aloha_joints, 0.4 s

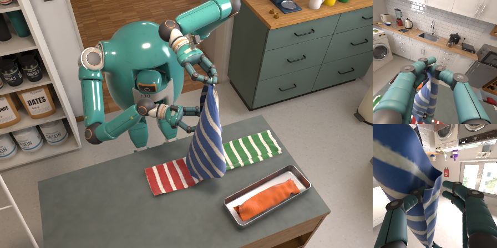R joints 54 23 -30 116 31 -48 -68, 514 95 1162, 61 79 -6, -79 62 1, 29, tips 0 -23 145, 12 23 147, -12 23 147. L joints 144 49 -95 95 -117 85 8, 564 88 1412, 93 25 -27, 30 -94 15, 0, tips 0 -5 142, 12 -5 149, -12 -6 148. Torso joints 484. Base. Camera 1264 -240 2101, -62 22 -76, 34 94 -1
[2.518, 0.858, -1.657, 1.650, -2.036, 1.491, 0.139, 0.00, 0.000, -0.005, 0.142, 0.012, -0.005, 0.149, -0.012, -0.006, 0.148, 0.946, 0.397, -0.525, 2.023, 0.548, -0.835, -1.195, 0.23, 0.000, -0.023, 0.145, 0.012, 0.023, 0.147, -0.012, 0.023, 0.147, 0.484, 0.000, 0.000, 0.000]

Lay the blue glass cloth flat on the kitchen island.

[2.518, 0.857, -1.657, 1.650, -2.036, 1.492, 0.139, 0.00, 0.000, -0.023, 0.129, 0.012, 0.020, 0.134, -0.012, 0.015, 0.136, 0.957, 0.429, -0.529, 2.010, 0.618, -0.798, -1.224, 0.12, 0.000, -0.015, 0.145, 0.012, 0.015, 0.147, -0.012, 0.015, 0.147, 0.484, 0.000, 0.000, 0.000]
